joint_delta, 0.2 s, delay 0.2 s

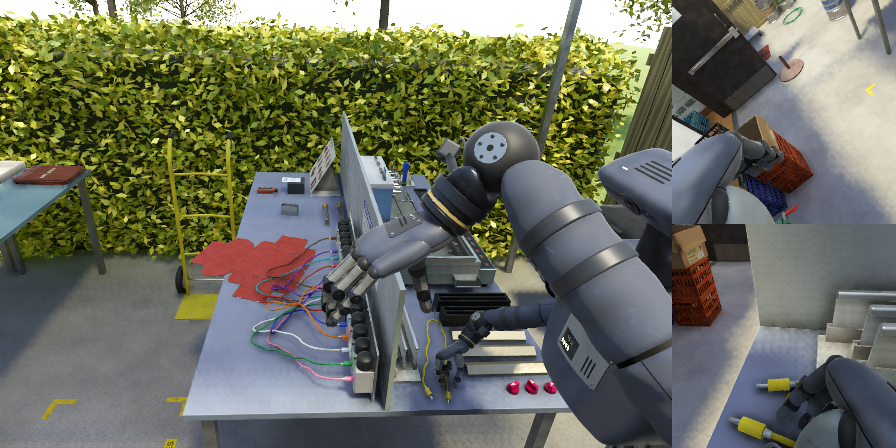R joints -43 20 31 78 106 -56 -58, 167 -405 28, 8 61 -79, 99 -14 -2, 11, tips 15 29 124, 15 65 125, 6 44 75, -10 40 66, -21 39 59. L joints 129 33 -82 85 91 -99 52, 531 142 753, 0 0 -100, -100 0 0, 96, tips 15 12 123, 21 -106 124, 4 -106 125, -13 -107 122, -28 -104 102. Torso joints 925. Base. Camera 624 573 1081, -7 -89 -45, -100 6 4

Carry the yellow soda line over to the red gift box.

R493497500514498504508499t500500500i499500500m500500500r500500499l501500500 B500500500
